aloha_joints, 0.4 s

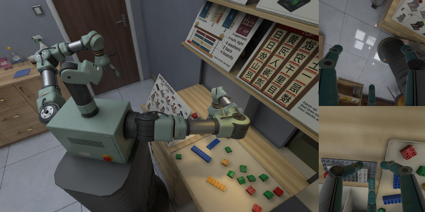R joints 59 78 -72 94 -125 93 -24, 405 -522 67, 0 1 -100, -98 -21 0, 46, tips 0 -31 147, 27 16 146, -27 15 146. L joints 112 37 -93 99 -112 120 -68, 483 180 337, 0 0 -100, 0 -100 0, 142, tips 0 82 147, 71 -41 147, -71 -41 147. Torso joints 368. Base. Camera -359 -390 944, 69 20 -70, 20 -98 -8
[1.962, 0.645, -1.623, 1.726, -1.953, 2.103, -1.195, 1.00, 0.000, 0.082, 0.147, 0.071, -0.041, 0.147, -0.071, -0.041, 0.147, 1.025, 1.365, -1.253, 1.649, -2.178, 1.627, -0.423, 0.32, 0.000, -0.031, 0.147, 0.027, 0.016, 0.146, -0.027, 0.015, 0.146, 0.368, 0.000, 0.000, 0.000]

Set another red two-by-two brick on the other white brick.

[1.961, 0.646, -1.624, 1.724, -1.954, 2.102, -1.197, 1.00, 0.000, 0.082, 0.147, 0.071, -0.041, 0.147, -0.071, -0.041, 0.147, 0.912, 1.508, -1.236, 1.504, -2.011, 1.475, -0.292, 0.32, 0.000, -0.030, 0.147, 0.027, 0.015, 0.147, -0.027, 0.015, 0.146, 0.368, 0.000, 0.000, 0.000]
